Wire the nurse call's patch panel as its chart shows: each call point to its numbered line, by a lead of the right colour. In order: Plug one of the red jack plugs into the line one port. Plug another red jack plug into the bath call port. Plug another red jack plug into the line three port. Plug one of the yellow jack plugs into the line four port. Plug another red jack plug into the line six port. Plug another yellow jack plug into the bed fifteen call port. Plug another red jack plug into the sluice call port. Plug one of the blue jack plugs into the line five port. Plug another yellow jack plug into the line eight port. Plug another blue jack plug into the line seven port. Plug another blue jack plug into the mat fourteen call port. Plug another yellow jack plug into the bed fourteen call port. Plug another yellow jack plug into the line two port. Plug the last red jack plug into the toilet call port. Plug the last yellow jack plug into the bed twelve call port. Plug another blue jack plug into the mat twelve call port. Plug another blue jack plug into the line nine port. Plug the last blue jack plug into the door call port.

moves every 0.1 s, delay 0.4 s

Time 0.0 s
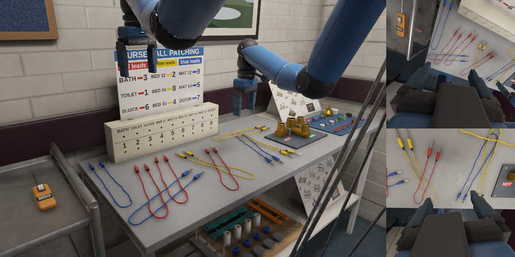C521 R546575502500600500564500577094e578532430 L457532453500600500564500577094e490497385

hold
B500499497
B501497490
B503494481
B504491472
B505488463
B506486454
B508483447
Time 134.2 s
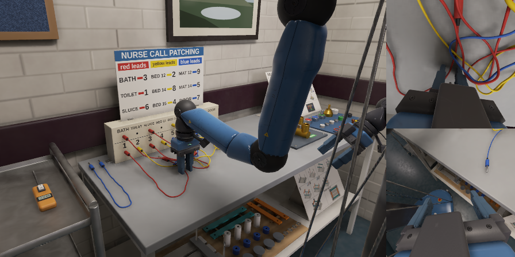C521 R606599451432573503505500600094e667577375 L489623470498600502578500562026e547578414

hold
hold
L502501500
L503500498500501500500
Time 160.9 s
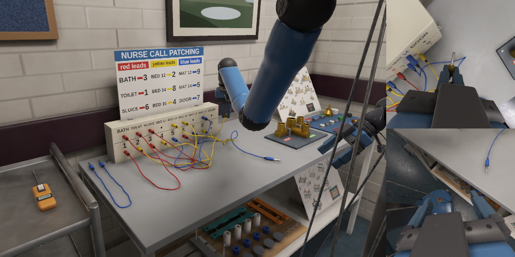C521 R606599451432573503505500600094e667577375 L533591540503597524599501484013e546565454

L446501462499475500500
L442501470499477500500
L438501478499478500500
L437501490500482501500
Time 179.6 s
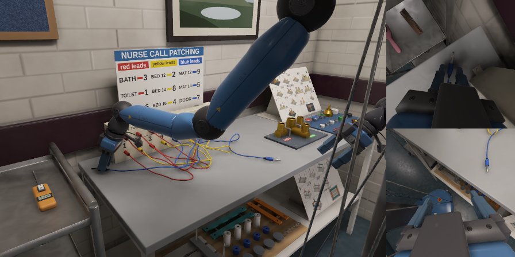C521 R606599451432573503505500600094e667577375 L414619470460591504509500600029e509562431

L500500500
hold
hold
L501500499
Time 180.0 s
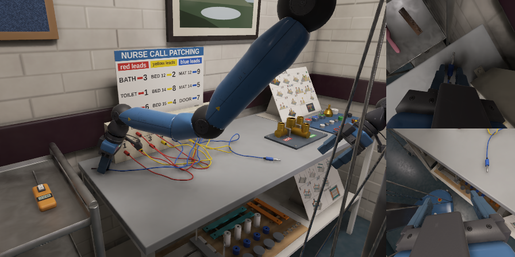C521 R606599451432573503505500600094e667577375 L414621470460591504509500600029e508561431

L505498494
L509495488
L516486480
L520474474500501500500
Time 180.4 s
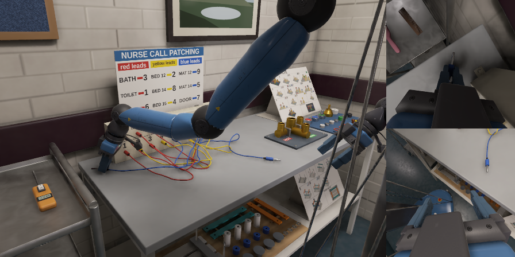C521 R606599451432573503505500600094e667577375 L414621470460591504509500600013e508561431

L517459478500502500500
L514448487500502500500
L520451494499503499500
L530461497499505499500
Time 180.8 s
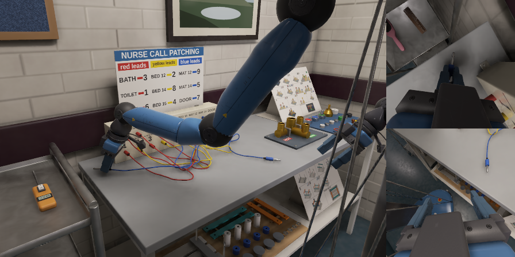C521 R606599451432573503505500600094e667577375 L419617464459591504509500600013e513566427

L546476498500507500500
L560489498500508500500
L567497499500509499500
L568500502500511499500
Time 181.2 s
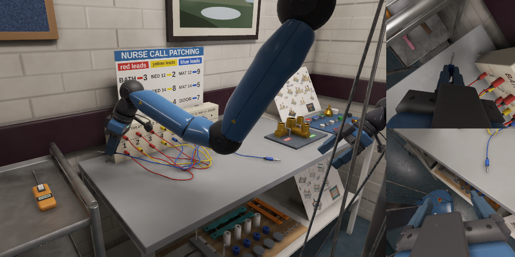C521 R606599451432573503505500600094e667577375 L428596458459591506514500599013e519569423

L566502510500511499500
L564503519500511499500
L561504530500512499500
L558504537500512499500
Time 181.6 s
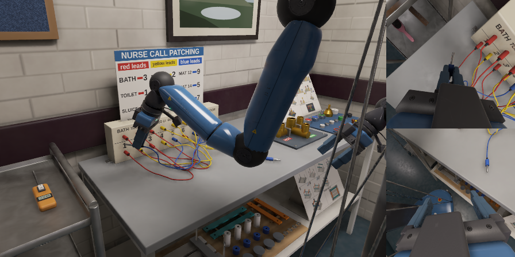C521 R606599451432573503505500600094e667577375 L454592458460591511526500596013e535576418

L556503541500511499500
L555503543500511499500
L554503544500512499500
L554503545501512499500
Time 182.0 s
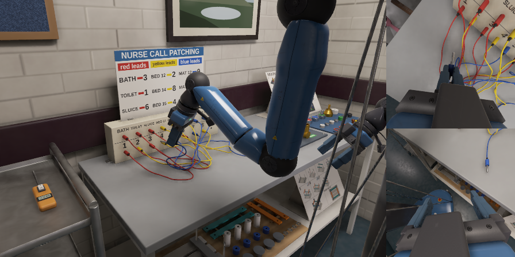C521 R606599451432573503505500600094e667577375 L481593468463591517543500590013e552579410

L551502548501511499500
L547502551500511499500
L541502556500511500500
L536503561501511500500
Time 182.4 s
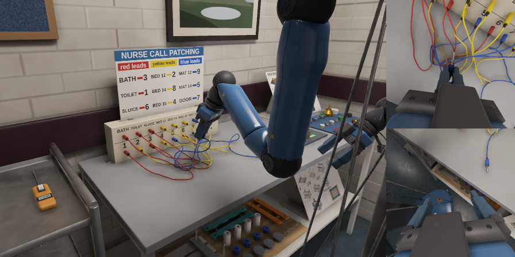C521 R606599451432573503505500600094e667577375 L505594486466591523557501582013e555579409

L530504563501510499500
L526505562501508499500
L521511553501506499500
L516519542501505500500
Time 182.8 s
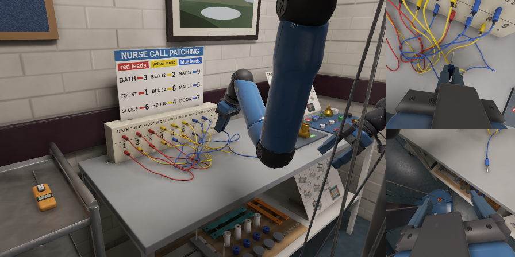C521 R606599451432573503505500600094e667577375 L524595509470591528569501572013e553578420

L505528529501503500500
L494532521501502499500
L485525522
L481516526500501500500
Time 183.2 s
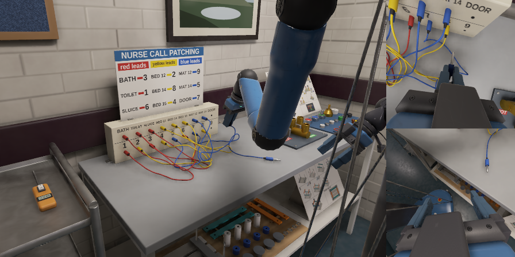C521 R606599451432573503505500600094e667577375 L534599533474592531577500564013e554573438

L483509522
L489504515
L495501507
hold
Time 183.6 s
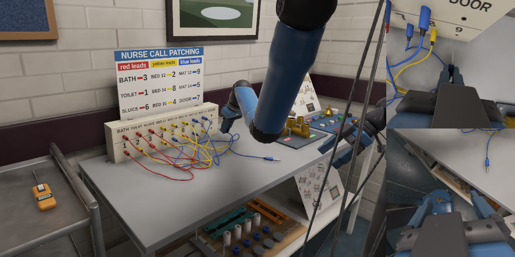C521 R606599451432573503505500600094e667577375 L531611543475592532578500562013e553570445

hold
hold
L499500502
L498500504
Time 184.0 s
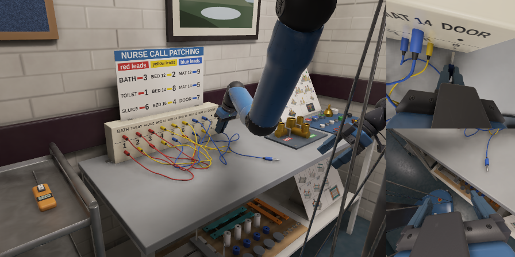C521 R606599451432573503505500600094e667577375 L527613549475592532579500562013e551567451

L496499505
L495499506
L495499507
L494499508
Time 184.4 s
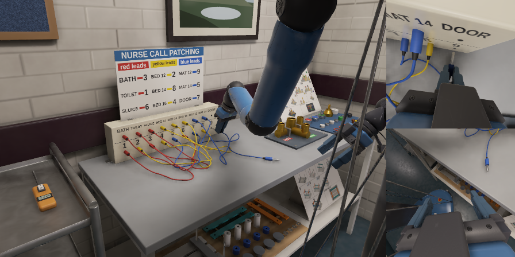C521 R606599451432573503505500600094e667577375 L526613549475592532579500562013e551567451

L493499509
L492499510
L491499512
L491499512
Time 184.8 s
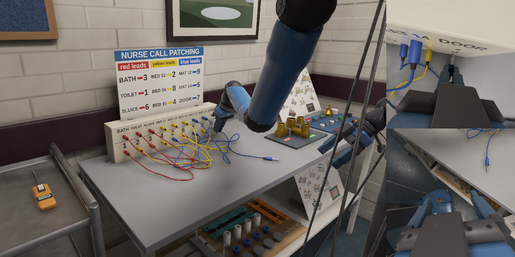C521 R606599451432573503505500600094e667577375 L524613552475592531579500562013e550565454

L490499513
L489499515
hold
L494499508
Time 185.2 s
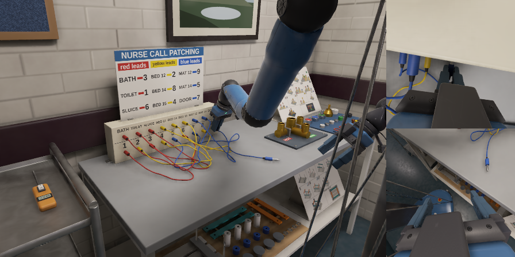C521 R606599450432573504505500600094e667577375 L522613555476592530579501562013e548562458

hold
hold
L497499504
L500499500502500501514
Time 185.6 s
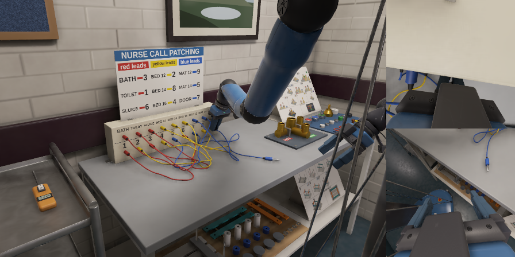C521 R606599450432573504505500600094e667577375 L521613557476592530579501562013e547560461

L501499499
hold
hold
hold
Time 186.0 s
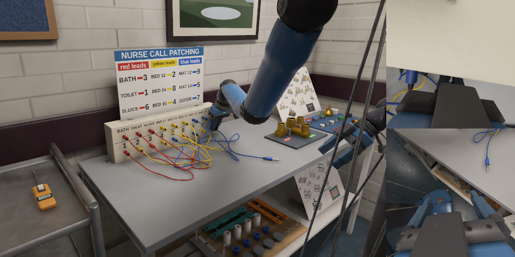C521 R606599451432573503505500600094e667577375 L521613557476592530579500562013e547561460

hold
L501499499
L503495496
L506488492500501500500
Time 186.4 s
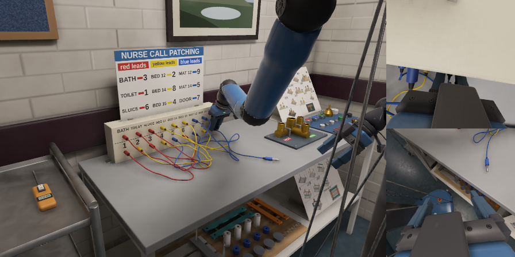C521 R606599451432573503505500600094e667577375 L521613557475592531579500562027e547561460

L509474489500503500500
L510463488500506500503
L511461489499514499500
L512466488498523499500
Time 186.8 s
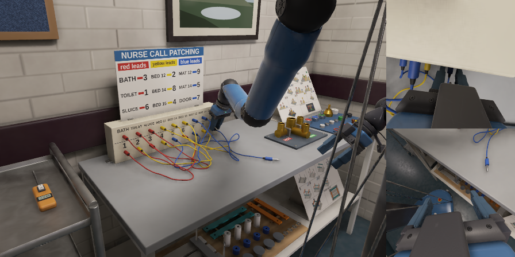C521 R606599451432573503505500600094e667577375 L522611555475592531579500562027e548562458

L517478482497532499500
L523489475497539499500
L526498470497543500500
L527502469497544500500
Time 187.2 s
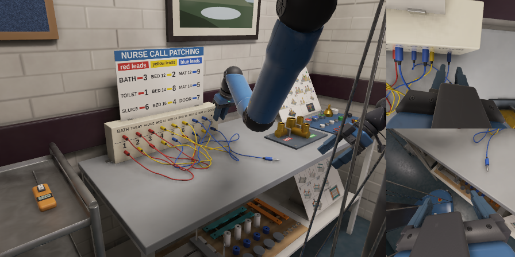C521 R606599451432573503505500600094e667577375 L527596550481592534588500548027e549565455

L527505469497544500500
L526506469497545501500
L526506468497545502500
L526506466497544502500
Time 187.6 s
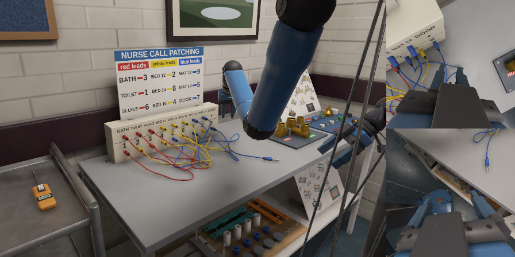C521 R606599451432573503505500600094e667577375 L536592539502594535600501491030e548569448

L525506465501544503500
L525506465506543504500
L525506464508541505500
L524507464509539506500
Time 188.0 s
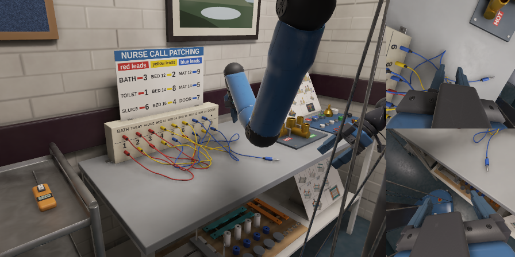C521 R606599451432573503505500600094e667577375 L548594525520595523572501431030e549572441

L524512463507536506500
L524517463502530505500
L519524471496520503500
L513529481492511502500
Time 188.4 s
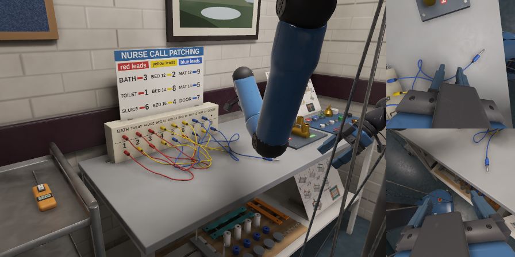C521 R606599451432573503505500600094e667577375 L559597510526595517517513402030e552576430

L506525491492505501500
L502516498494502501500
L500507500496500500500
hold
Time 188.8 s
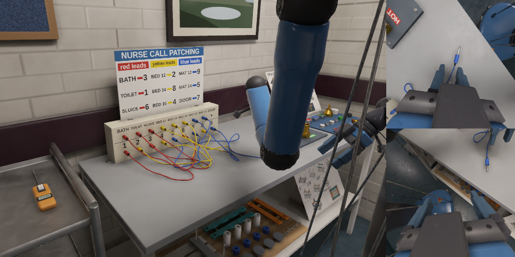C521 R606599451432573503505500600094e667577375 L568606495524597507477513403030e555578418

hold
L501503499500500501500
L503508499499500501500
L505513498497501500500
